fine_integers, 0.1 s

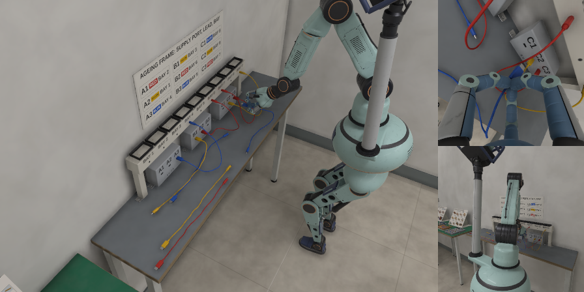R 453 159 126, 69 -1 -72, 30 -90 30, 0, tips 0 -8 133, 5 3 131, -8 6 133. Base. Camera -125 1416 1178, 37 -62 -69, -86 -51 0
45349,15938,12571,26987,6041,10751,10,0,-820,13306,472,346,13136,-792,627,13332,0,0,0

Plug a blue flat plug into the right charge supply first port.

49022,16031,9674,27007,6213,10860,613,0,646,12163,-1227,-649,11520,1098,-665,11511,6,0,-1
